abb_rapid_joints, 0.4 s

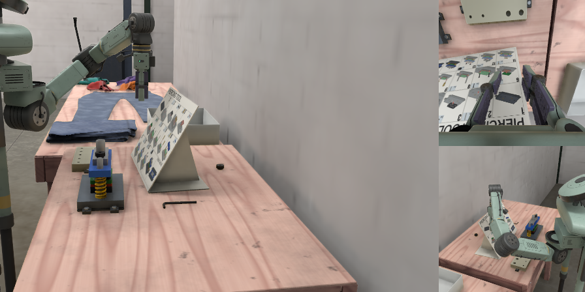R joints -35 113 57 104 -123 -113 -55, 579 -156 230, 0 0 -100, 46 89 0, 41. Torso joints 602. Base. Camera -191 -1710 497, 56 79 -25, 82 -58 4
MoveAbsJ [-35.2,113.1,57.4,103.9,-123.1,-112.6,-54.9], vmax, fine, tool0;
g_MoveTo 40.7;
Set_torso [601.8];
Set_base [0.0,0.0,0.0];

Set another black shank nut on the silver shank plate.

MoveAbsJ [-41.1,112.2,60.4,96.7,-117.7,-114.6,-55.3], vmax, fine, tool0;
Set_base [0.0,-0.2,0.0];
